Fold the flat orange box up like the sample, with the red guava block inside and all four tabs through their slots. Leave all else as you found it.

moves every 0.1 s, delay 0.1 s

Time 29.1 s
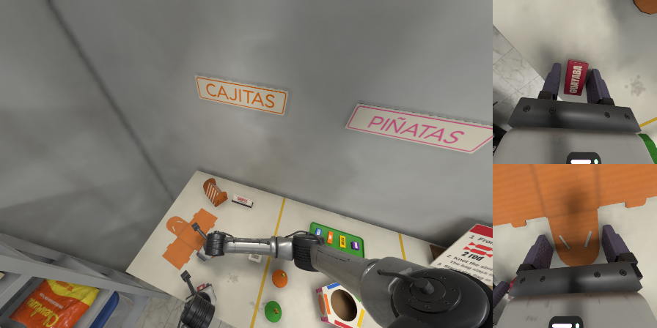C550 R455715307464591522551500586075e551656288 L457714265483592535589500545039e434657175

hold
hold
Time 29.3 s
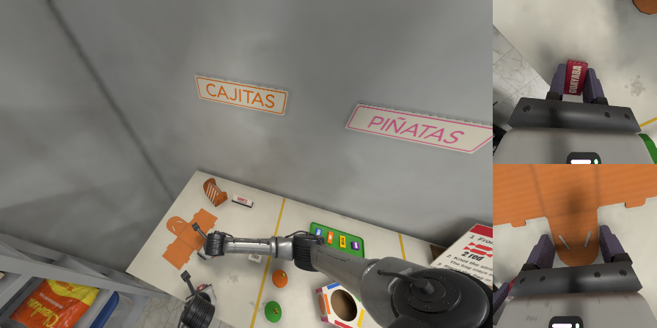C550 R455715307464591522551500586075e551656288 L457714265483592535589500545030e434657175

R500500500500500500497
L500500500500500500497
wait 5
L501491502
L501482504
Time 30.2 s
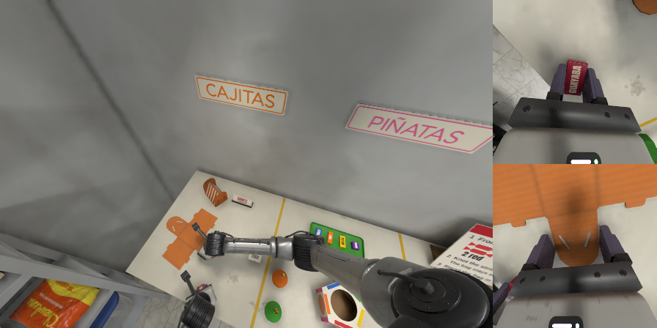C550 R455715307464591522551500586075e551656288 L457714265483592535589500545030e434657175

R502500501500496499500 L502476507500502500500
R504499501500492498500 L502475509499505500500
